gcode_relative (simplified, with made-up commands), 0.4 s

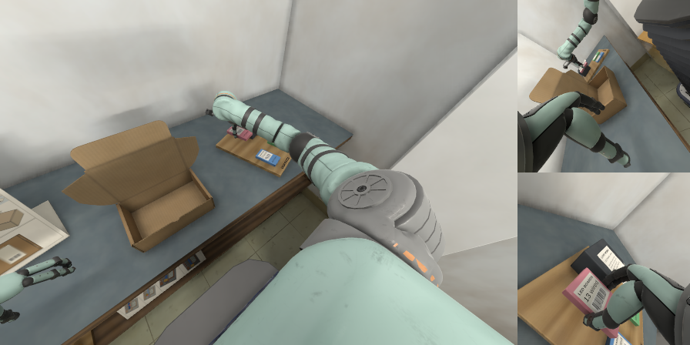R 588 -415 102, 1 -1 -100, 33 -94 1, 50, tips 13 8 104, 18 70 105, 3 71 105. L 378 224 163, 14 -1 -99, -27 96 -4, 78, tips 13 6 105, 17 -84 106, 4 -85 105. Base. Camera 102 -52 591, 43 -45 -79, -66 -75 7

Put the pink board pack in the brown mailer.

T1 G91 G1 X-40.5 Y49.4 Z27.9 A-0.1 B0.3 C17.7 S34.7
T2 G91 G1 X0.0 Y0.0 Z0.0 A0.0 B0.0 C0.0 S78.5
